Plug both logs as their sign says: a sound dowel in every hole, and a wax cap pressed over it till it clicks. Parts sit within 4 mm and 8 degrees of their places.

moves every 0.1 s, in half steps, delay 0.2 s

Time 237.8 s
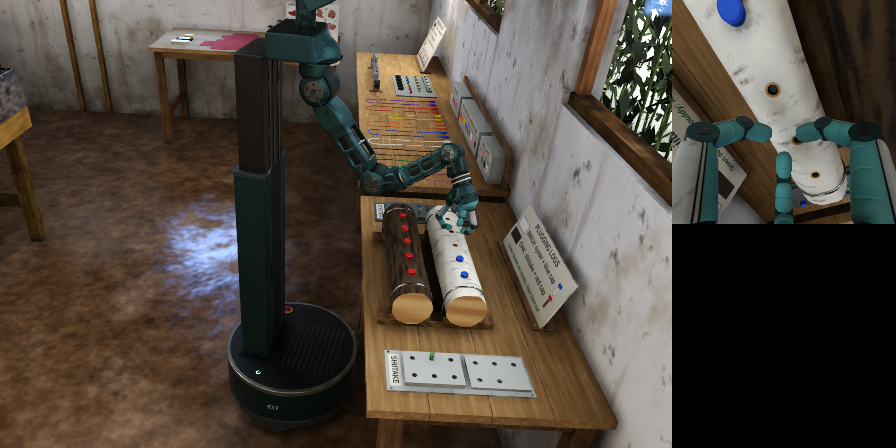C531 R602729633500600499443501582031t500476637i520512637m479512637e538705665

R519500607502484500500
R519500607500484500500
R519500609500484500500
R517500606502484500500
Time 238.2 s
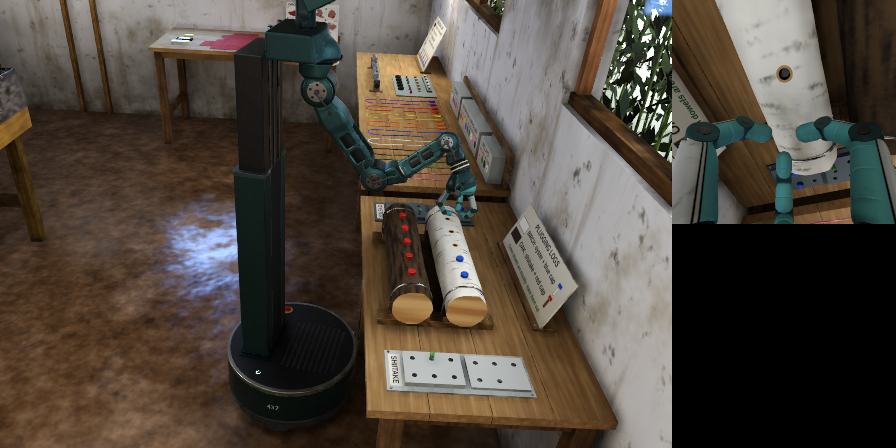C531 R606729656500600500434501575031t500476637i520512637m479512637e539707675

R519500607502484500500
R519500607500484500500
R519502607500484500500
R519502607502484500500
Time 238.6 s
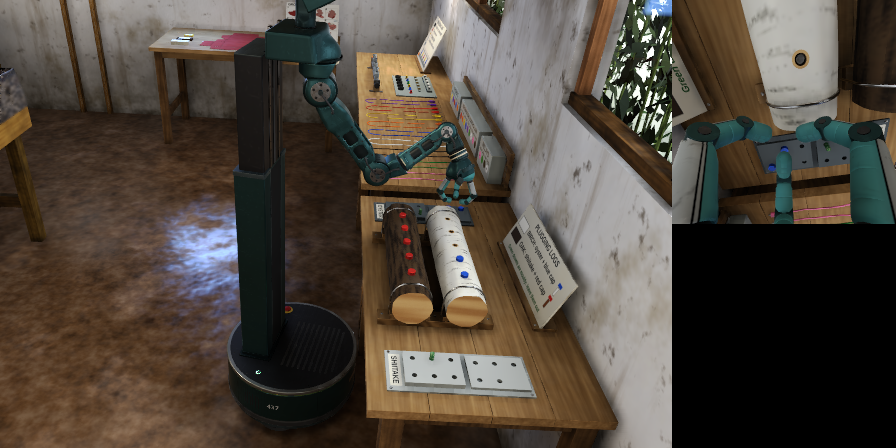C531 R609729679500600499425501566031t500476637i520512637m479512637e540706685

R519508607502486500500
R519518605502486500500
R517534600500488500500
R516548594500490500500
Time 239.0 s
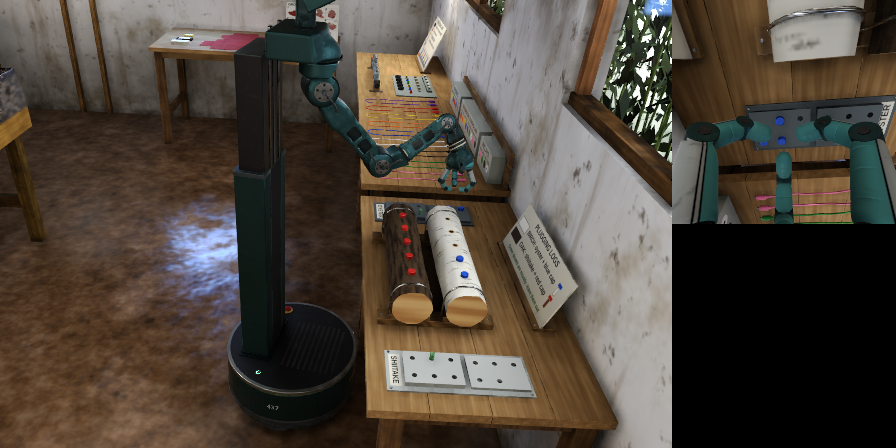C531 R613730702500600500418500558031t500476637i520512637m479512637e542703696

R514566580502492500500
R512582562502494498500
R507590542
R503590524
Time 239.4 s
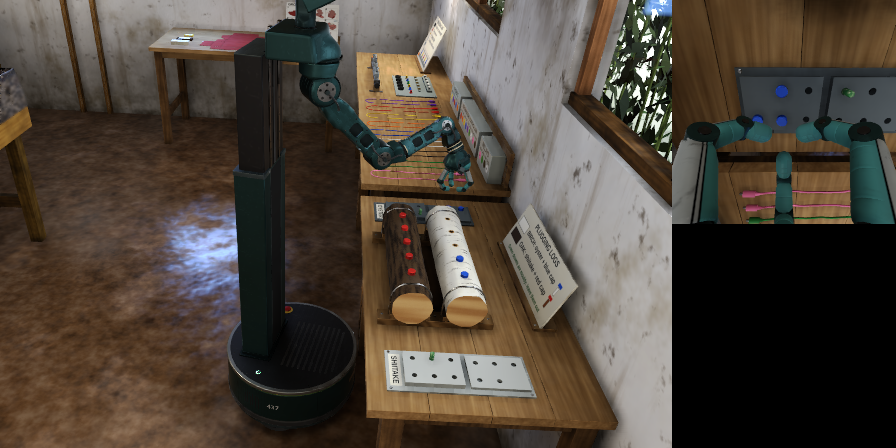C531 R616742721499600500414500552031t500476637i520512637m479512637e543700705

R502576512
R502554504
R502538500500502498500
R500530498
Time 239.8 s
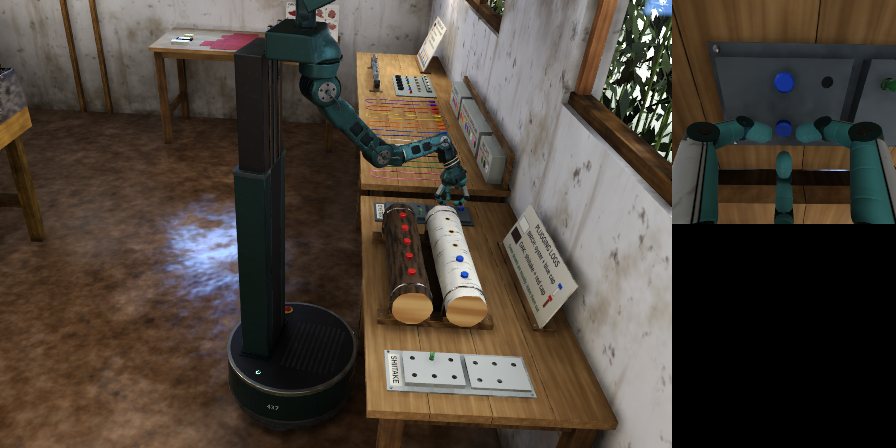C531 R617759727500600500414500551031t500476637i520512637m479512637e542700707

R498522498500502500500
hold
R500502500
hold
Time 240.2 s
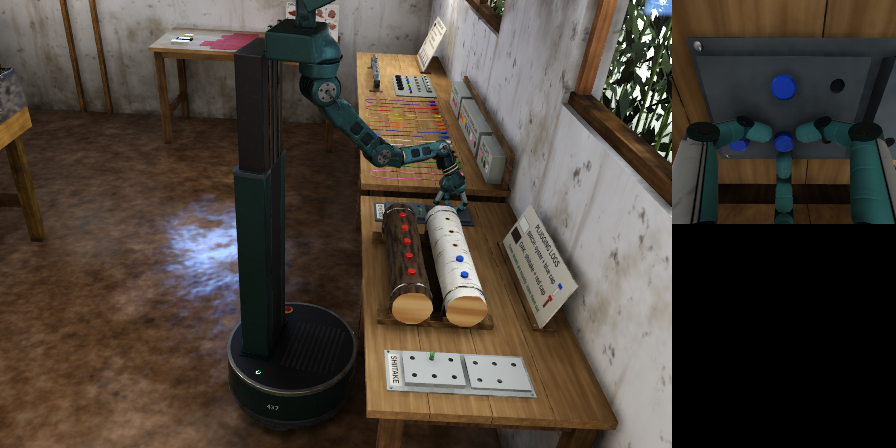C531 R617765726500600500415500552031t500476636i520512636m479512636e543699708

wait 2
Rt500503500i496498500m504498500
hold
Rt500504500i496498500m504498500
Rt500504500i496498500m504498500
Ri496498500m504498500
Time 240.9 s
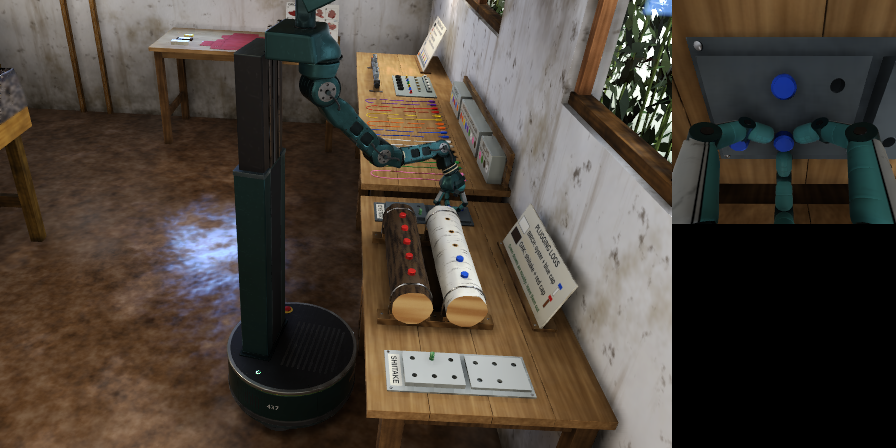C531 R617765727500600500415500552025t500479636i517510636m482510636e543699708

Rt500503500i496498500m504498500
Rt500500499i498499499m502499499
Rt500503497i495497496m505497496
Rt500506495i491495493m509495493
Rm509495493
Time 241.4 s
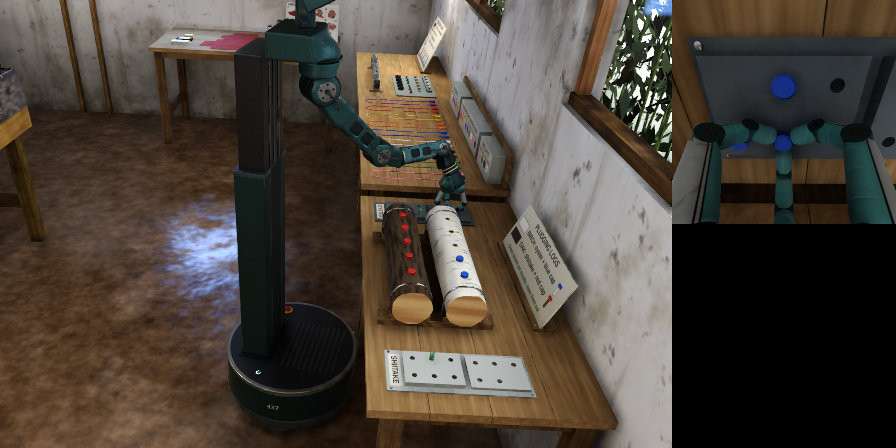C531 R617765727500600500415500552019t500481636i515508636m485509636e543699708

R500488498
R500468498500498500500m509495495
R502442498
R500418494500496500500
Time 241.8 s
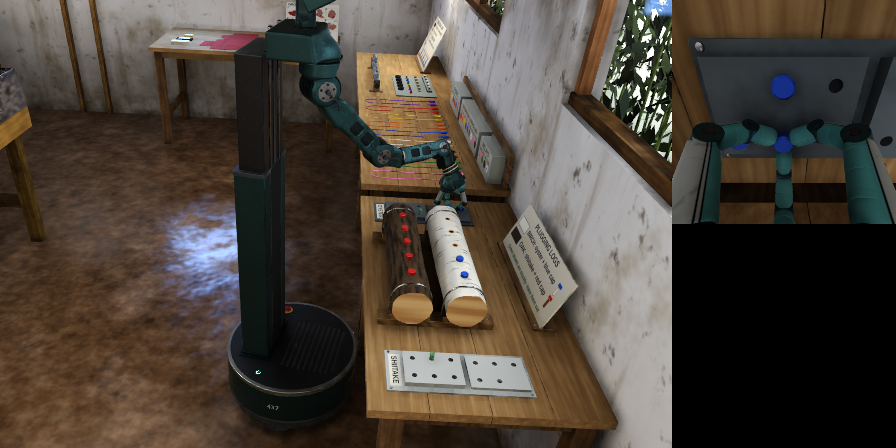C531 R617763726500600500415500552017t500482635i514508635m485508635e542699707

R496404482t500505497
R493402466
R489410450500504502500
R488422432500506502500
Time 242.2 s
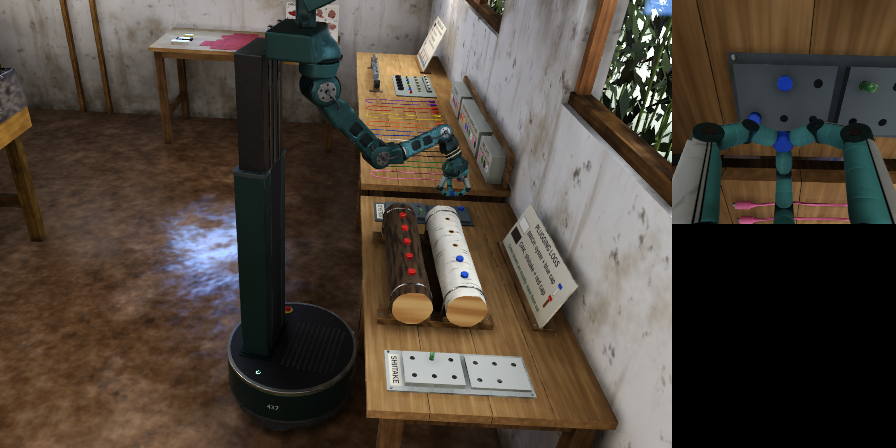C531 R617746724501600500414501550017t500482635i514508635m486508635e542700706

R486438416500508502500
R484456404500510500500
R483472398500512500500
R481484393500512502500
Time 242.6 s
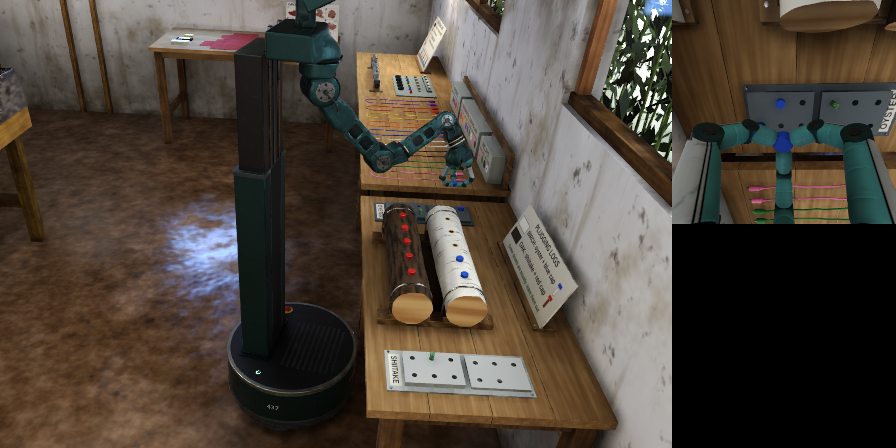C531 R614730708500600500416500554017t500482635i514508635m486508635e543701701

R481492393500512502500
R481500393498514500500
R481500393498514500500
R481500393500514500500
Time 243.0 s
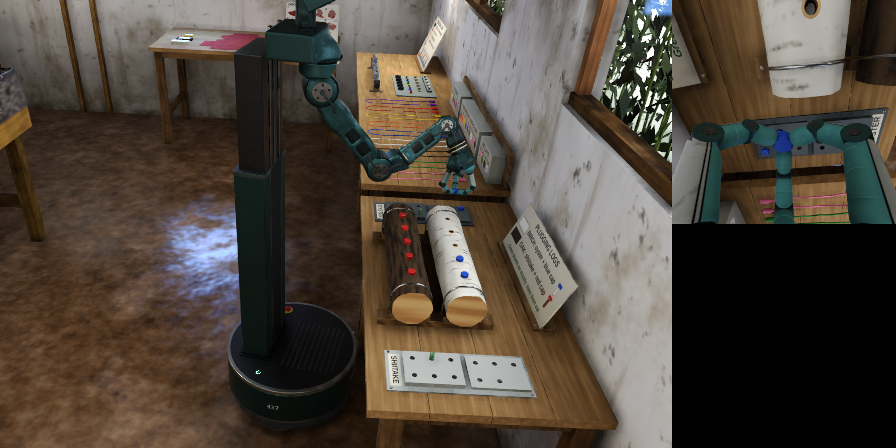C531 R610727685500600501421500562017t500482635i514508635m486508635e541704690

R481500393500516500500
R481500393498516500500
R481500393498514500500
R481500393500514502500
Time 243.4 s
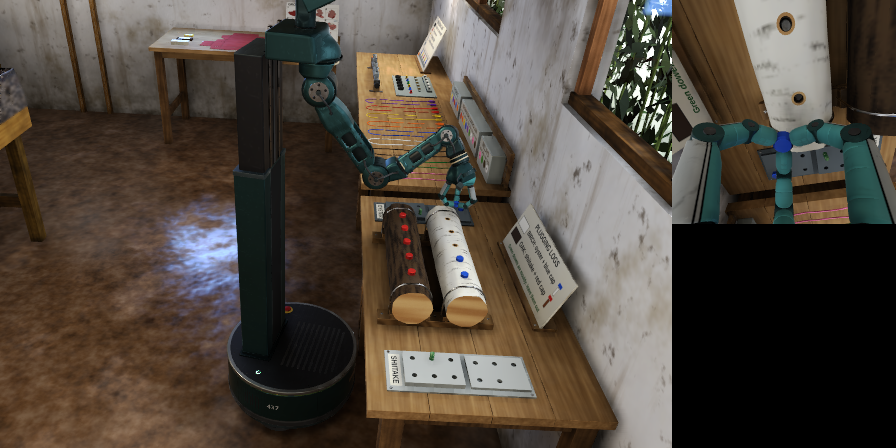C531 R606727662500600501429500570017t500482635i514508635m486508635e539706680

R483500394500514500500
R483500394498514500500
R481502395498514500500
R483504400498512500500t500505498i492494495m509494494
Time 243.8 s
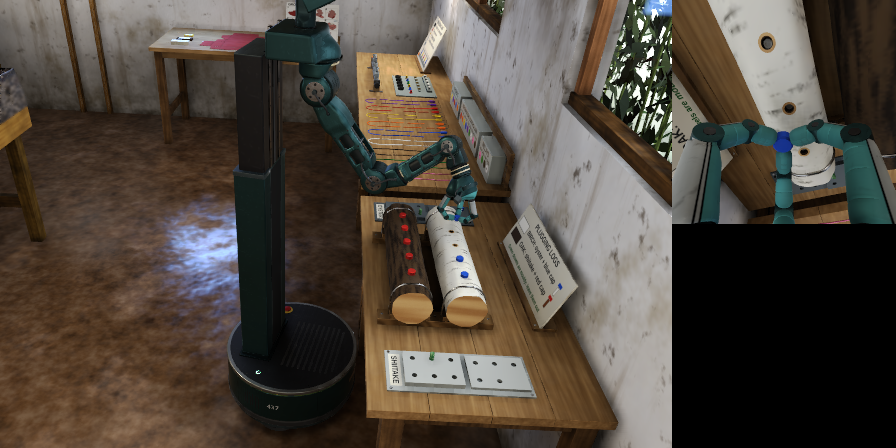C531 R603727639500600501437500578017t500482635i514508635m486508635e539706669

R484508418500510500500
R489514444500506500500
R495516472
R498508492498502500500
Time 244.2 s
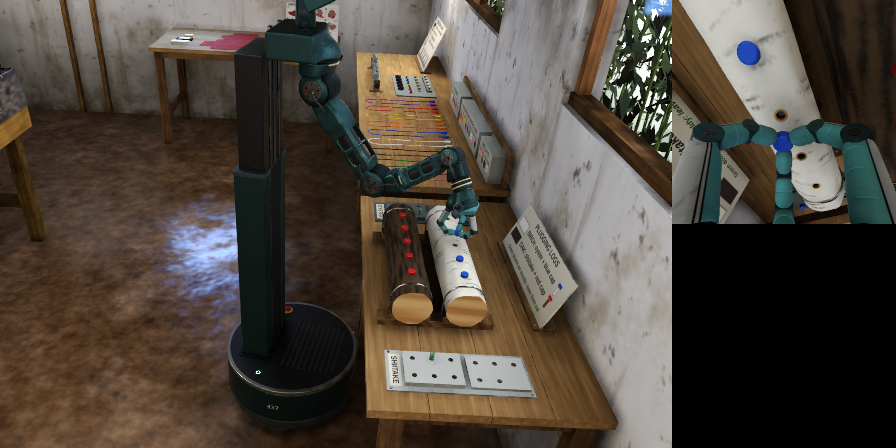C531 R599728619500600501444499583017t500482635i514508635m486508635e538703660

hold
R500500502
R500500500
hold
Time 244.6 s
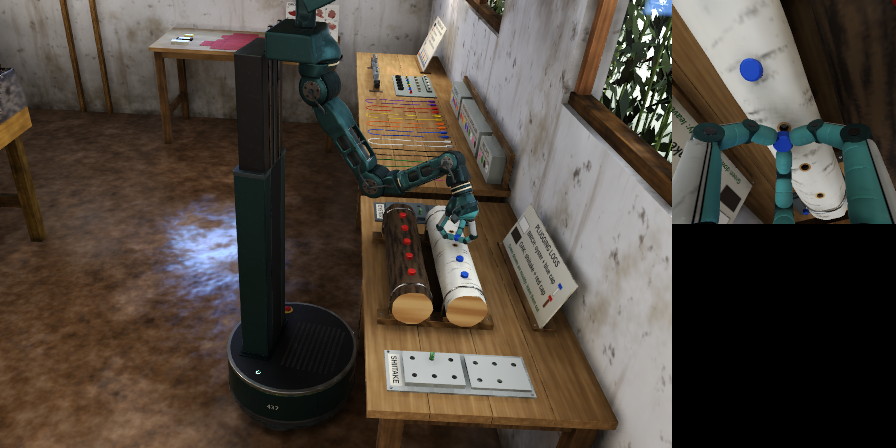C531 R599730617500600500444500583017t500482635i514508635m486508636e537703658

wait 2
Ri492494494m509494493
hold
R500502500
R498508502
R498514504i492494494m508494493
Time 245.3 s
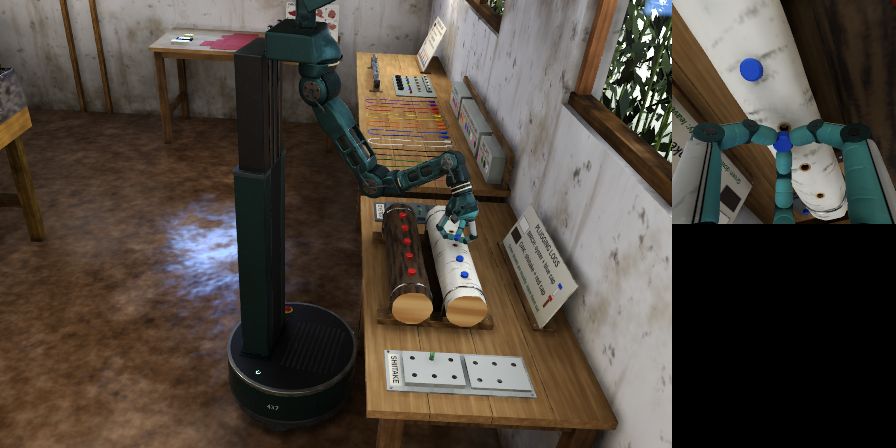C531 R599730617500600500444500583017t500482635i514508635m486508635e537703658

R500518502i492494494m508494493
R500518500i492494494m508494493
R500516500i492494494m508494494
R500514500i492494494m508494494
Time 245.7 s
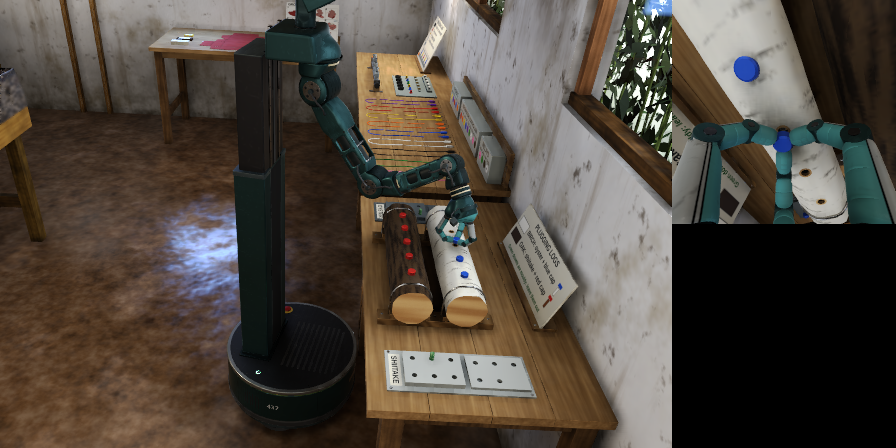C531 R599733617500600500444500583017t500482635i514508635m486508635e536704659

R500510500i492494494m508494494
R500506500i492494494m508494494
Ri492494494m508494494
Ri492494494m508493494
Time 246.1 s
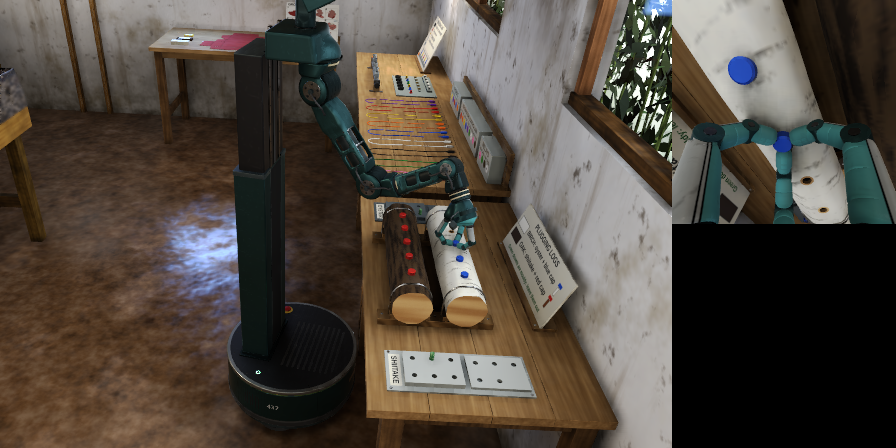C531 R599736617500600500444500583017t500482635i514508635m486508635e536705659

Ri492494494m508493494
Ri492494494m508493494
Rt500503499i496497497m504497497
Rt500501500i499500500m501500500
Rt500499500i501500500m499500500
Rt500498500i501501500m499501500
Rt500497500i502501500m498501500
Rt500497500i502501500m498501500
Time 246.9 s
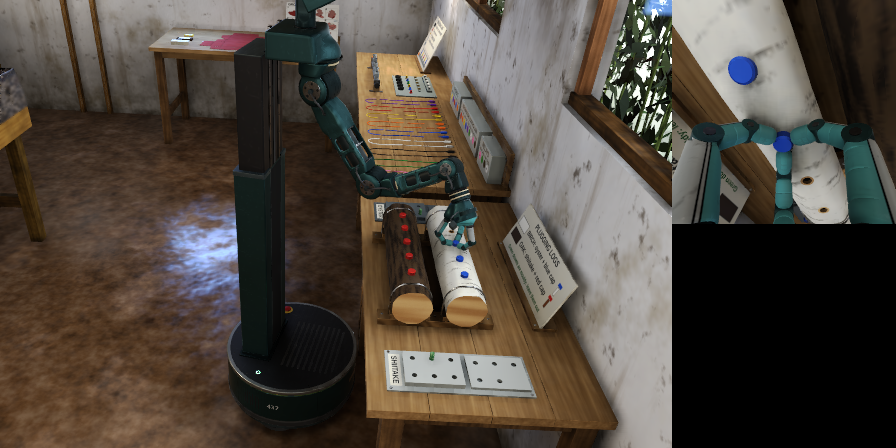C531 R599736617500600500444500583019t500481636i515509636m485509636e535705659

Rt500497500i503501500m497501500
hold
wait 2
R500494500
R500484500
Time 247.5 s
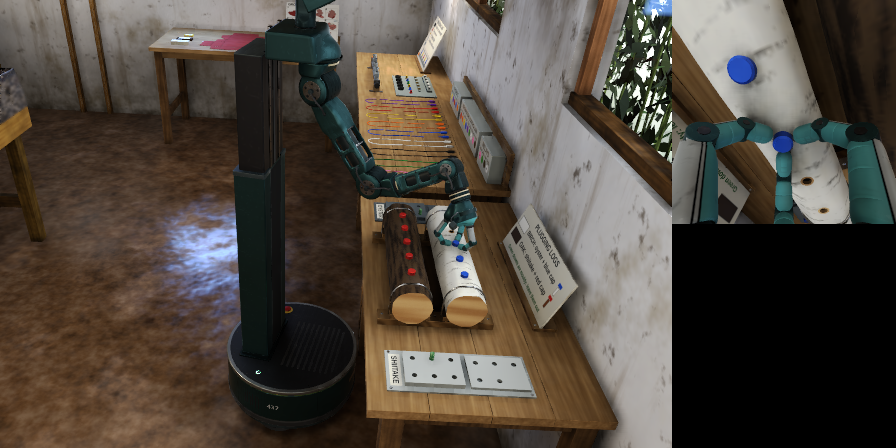C531 R599736617500600500444500583026t500477636i518510636m482511636e535705659

R498478496t500501500i501500500
R494476490
R492482484t500500501i501501501m499501501
R491492476
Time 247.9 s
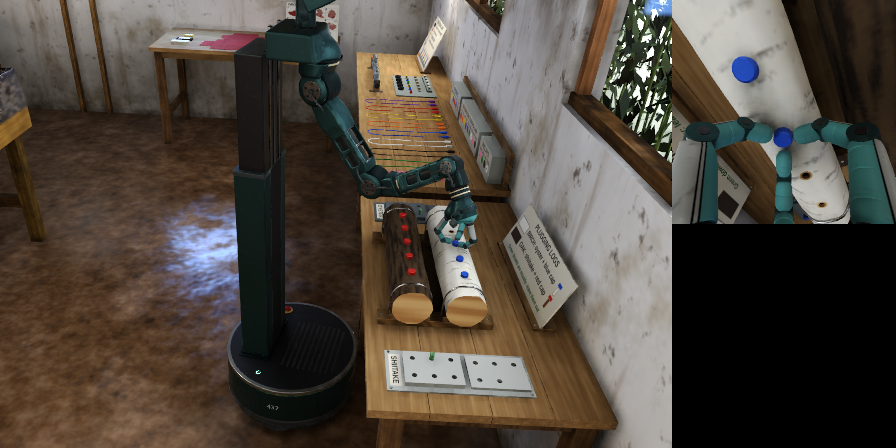C531 R599733617500600500444500583027t500477636i518511636m481511636e536705659

R491506478
R494516488
R498528496
R500540500
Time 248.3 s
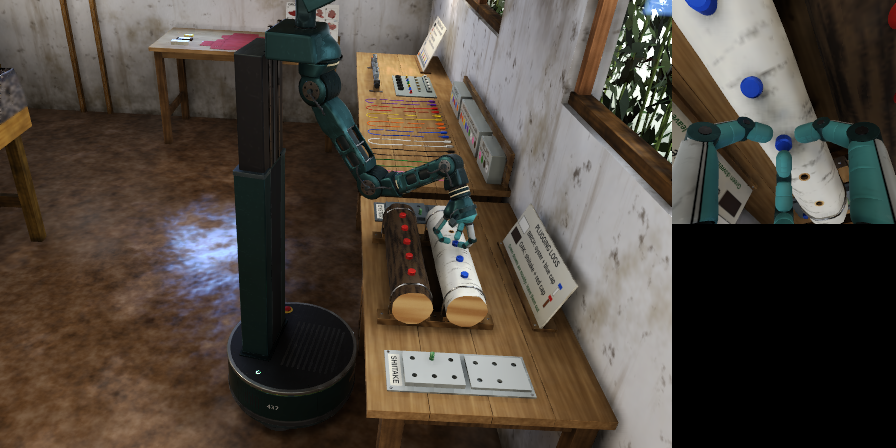C531 R597731613500600500444500583028t500477637i519511637m481511636e536704657

R498544500
Rm498501506
Rm496502509
Rm495503511
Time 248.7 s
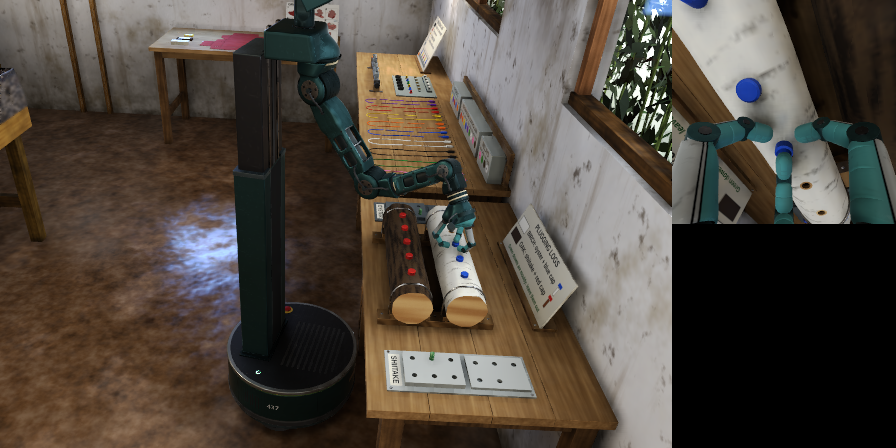C531 R597735613502600500444501583026t500477637i519511637m483510629e535705657

Rm494504513
R496522494t500499500i502501500m492505514
R496504494m490506515
R498490498500500504500
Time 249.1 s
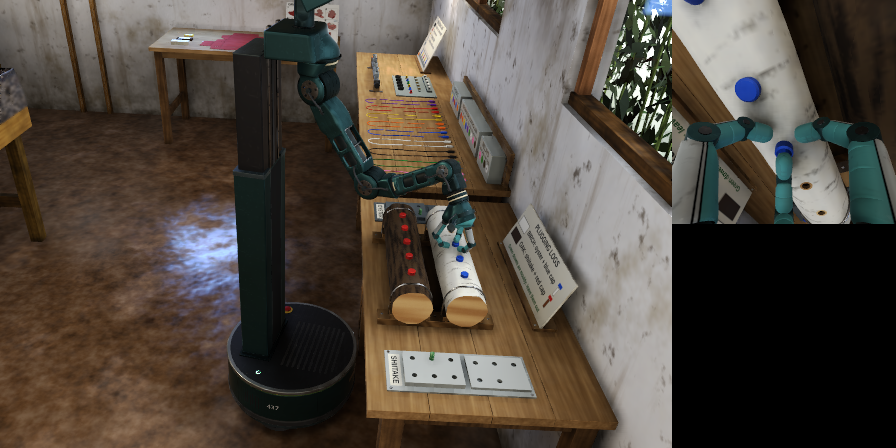C531 R597735613502600500444501583026t500477637i519511637m483510629e535705657

R500482510500498504500m490506511
R507478536498492502500m490506507
R514480568498486500500m493504503
R520488589500482500500m502499496
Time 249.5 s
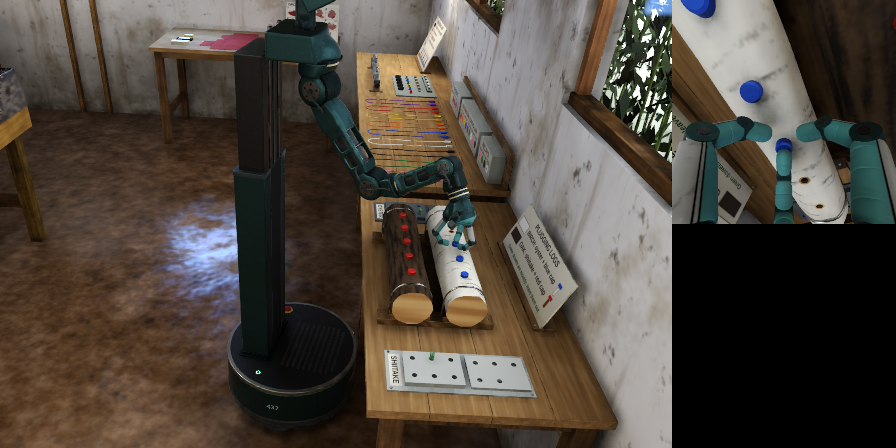C531 R597731613501600501444500583032t500476637i521512637m478513641e536704656

R522496597500480502500m506496493
R521500601500478502500m506496493
R521500601500478500500
R521500601500476500500m502499498
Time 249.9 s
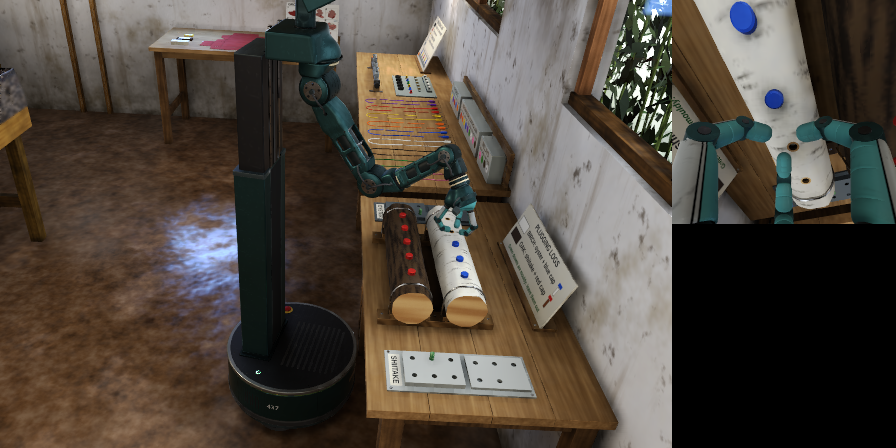C531 R600729630500600500434500575035t500476637i521512637m475514641e536706664

R521500601502476500500
R523500603502476500500
R523500603502476500500
R521500603500476500500
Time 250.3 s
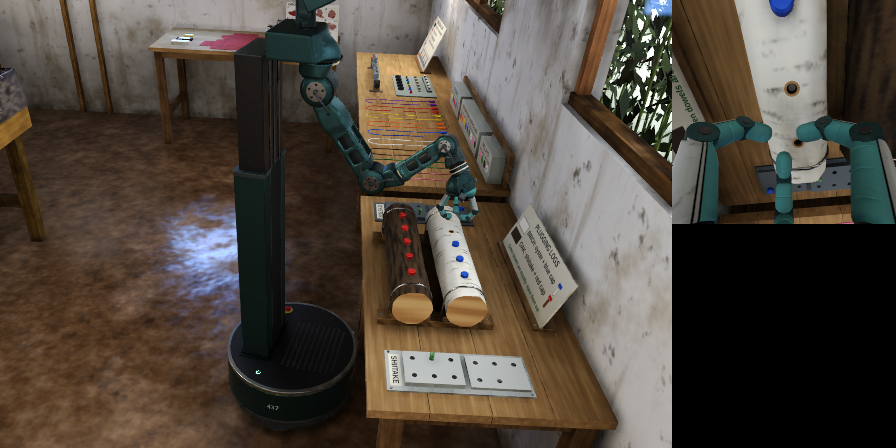C531 R605729652500600500422500562032t500476637i521512637m479512637e537708674

R521500603500476500500
R521500603502476500500
R523500601502478500500
R523506599502478500500
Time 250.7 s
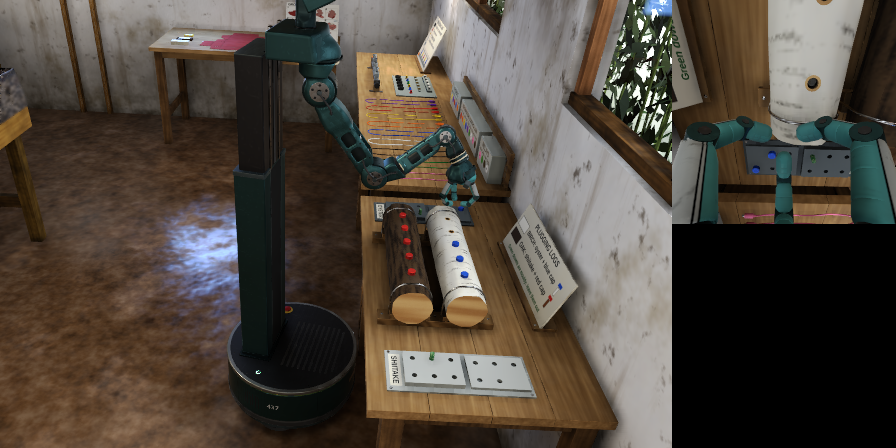C531 R609729674500600499412500547031t500476637i521512637m479512637e538707683

R521514599502478498500
R520532591500480498500
R516558578500484500500
R512578560502488500500
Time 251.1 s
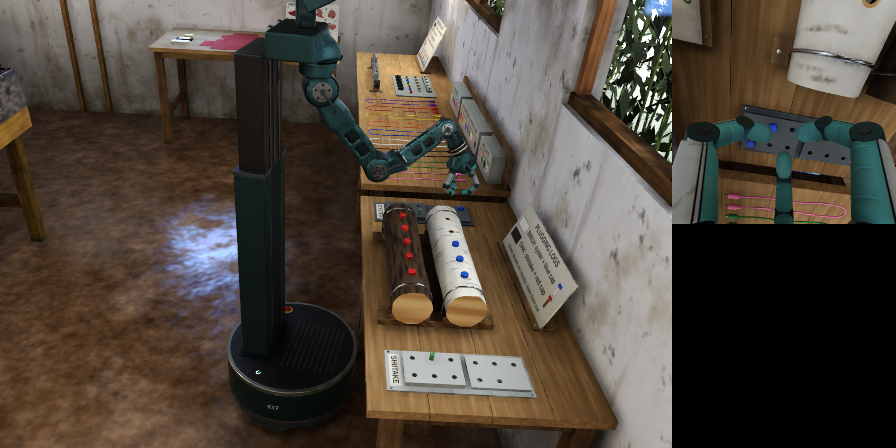C531 R614730696500600500405500532031t500476637i521512637m479512637e540705692

R509592540502492500500
R505594522
R502586512500498498500
R500568504
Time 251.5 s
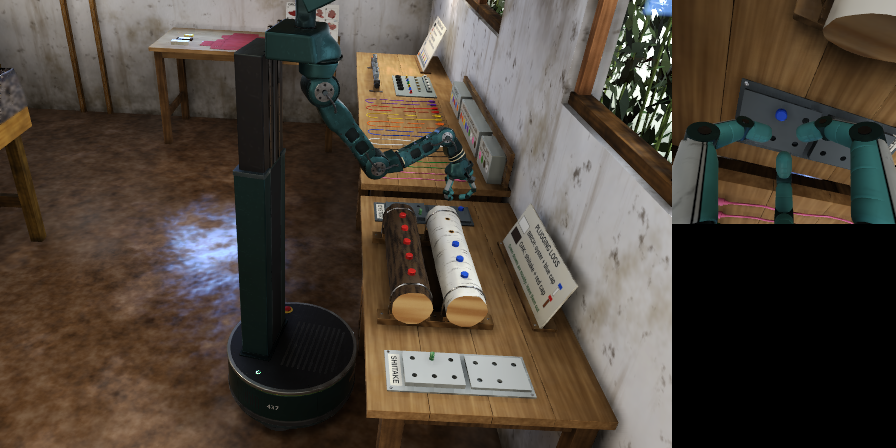C531 R616745710499600500403499523031t500476637i521512637m479512637e538706696

R500550500
R500536500
R500530500
R500520500
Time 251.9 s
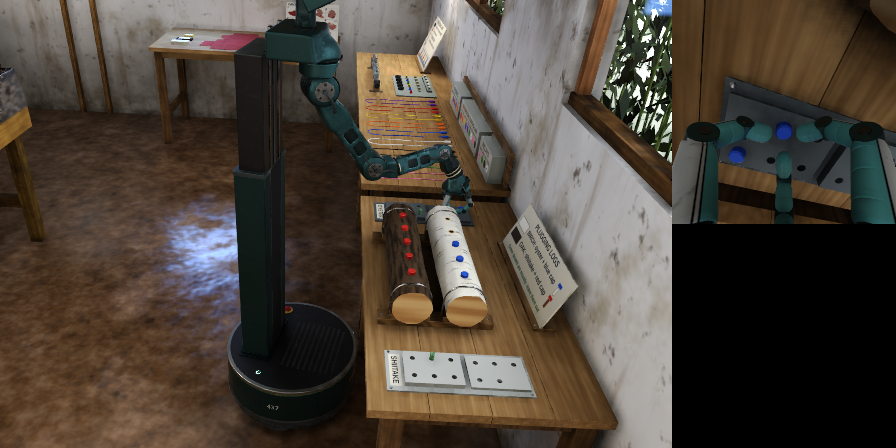C531 R617761712500600500402500522032t500476637i521512637m479512637e536707696

R500508498
hold
hold
R500502500
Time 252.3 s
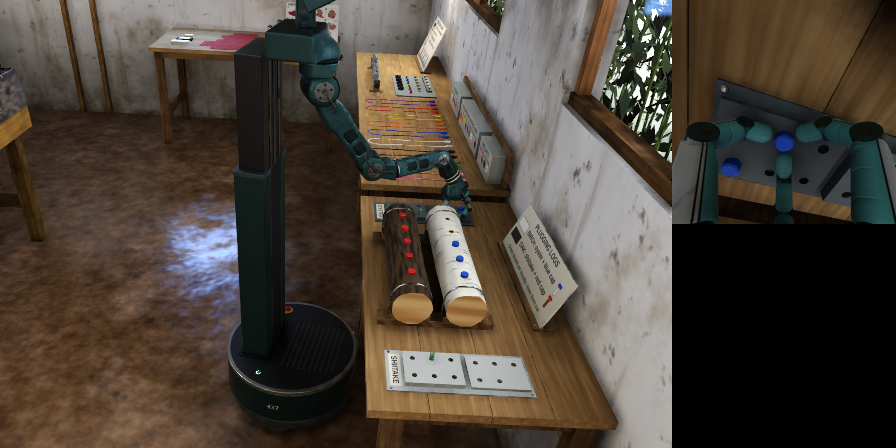C531 R617765712500600500402500522031t500476636i521512636m479512636e536707696

hold
Rt500499500
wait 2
Rt500505500i496498500m504498500
hold
Ri496498500m504498500
Rt500503500i496498500m504498500
Rt500503500i496498500m504498500
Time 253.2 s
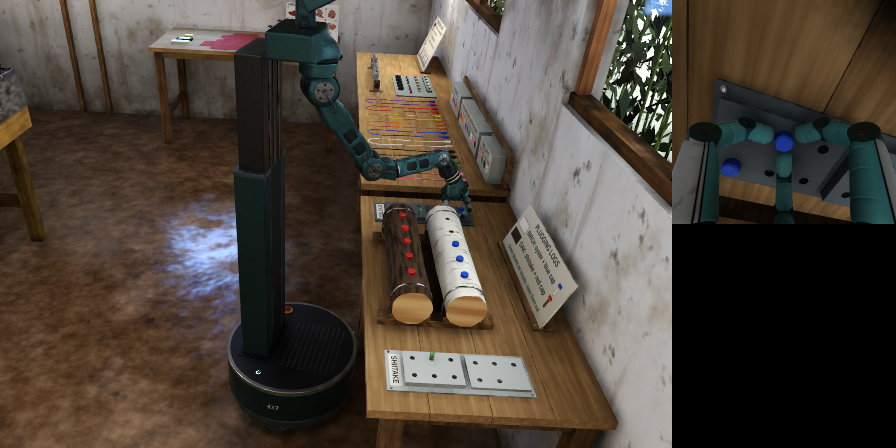C531 R616765712500600500402500522025t500480636i518511636m482511636e536707696

Rt500503500i496498500m504498500
Rt500500499i498499499m502499499
Rt500502497i495497496m505497496
Rt500506495i491495493m509495493
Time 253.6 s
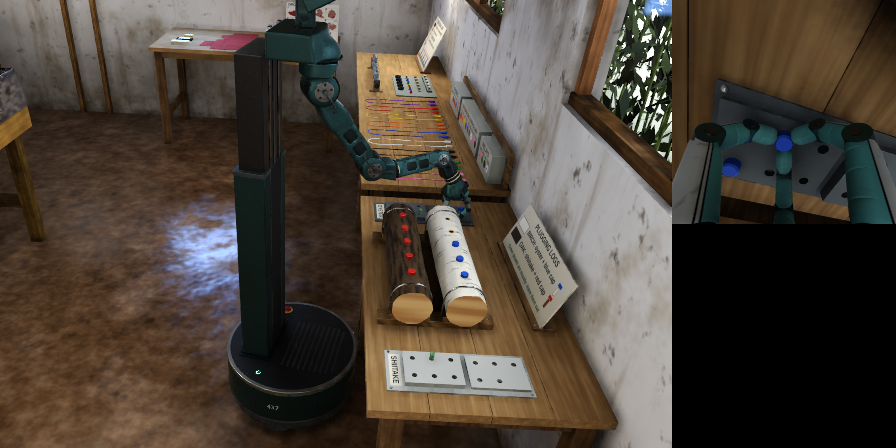C531 R616765712500600500402500522019t500482637i515509637m485509637e536707696

Ri491495493m509495493
R500490500i491495494m509495494
R500472500
R500448498
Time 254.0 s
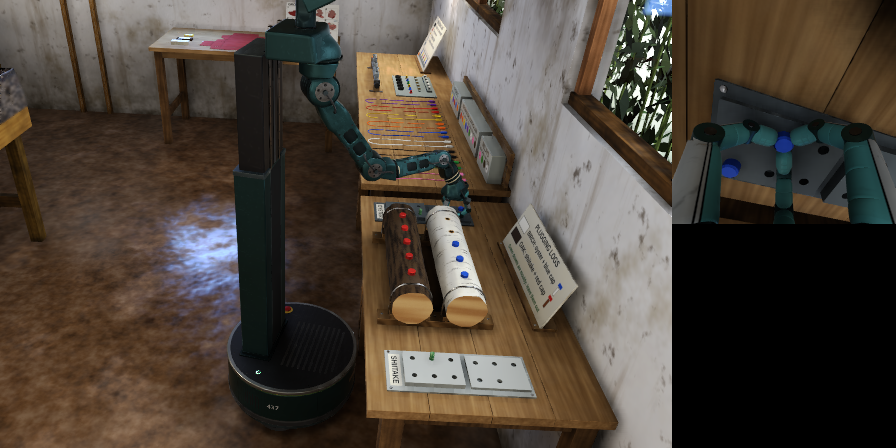C531 R616765712500600500402500522017t500483635i515508635m486508635e536707696

R500424496
R498408492500502500500t500505498
R496402484500504500500
R493406470500506502500
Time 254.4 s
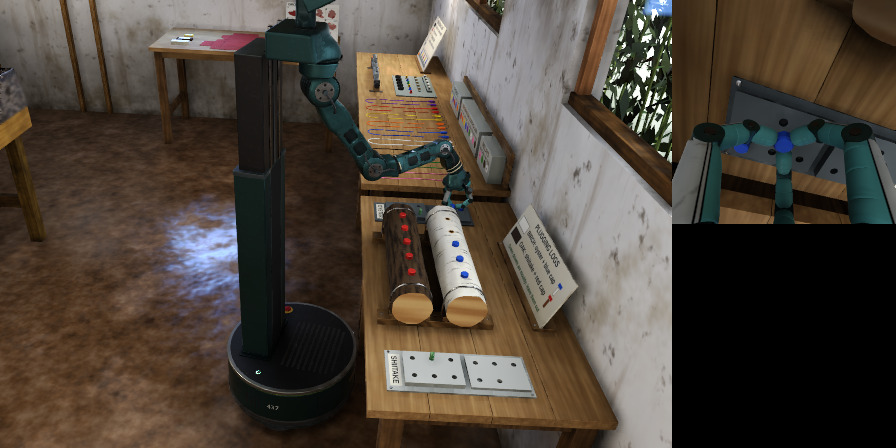C531 R616752711501600500402501522017t500483635i515508635m486508635e536707696

R489412456500508502500
R486428438500514502500
R482450420500518502500
R478470407500520500500
